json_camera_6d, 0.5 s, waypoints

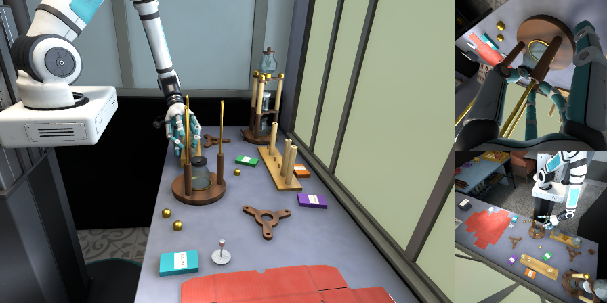R -139 -27 920, 32 92 -23, 91 -23 34, 32, tips 0 -24 146, 97 -32 141, 15 20 146, -14 19 147, -99 -32 140. Base. Camera 531, 4 -90 -43
{"arm": {"position": [-0.139, -0.027, 0.920], "rotation": [-0.263, 0.316, 0.912, 0.911, -0.231, 0.343], "gripper": 0.032, "thumb": [0.000, -0.024, 0.146], "index": [0.097, -0.032, 0.141], "middle": [0.015, 0.020, 0.146], "ring": [-0.014, 0.019, 0.147], "little": [-0.099, -0.032, 0.140]}, "base": [0.000, 0.000, 0.000]}

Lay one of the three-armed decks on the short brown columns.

{"arm": {"position": [-0.138, -0.038, 0.915], "rotation": [-0.262, 0.317, 0.911, 0.911, -0.231, 0.342], "gripper": 0.032, "thumb": [0.000, -0.024, 0.146], "index": [0.112, -0.037, 0.130], "middle": [0.014, 0.020, 0.147], "ring": [-0.014, 0.020, 0.146], "little": [-0.112, -0.036, 0.131]}, "base": [0.000, 0.000, 0.000]}
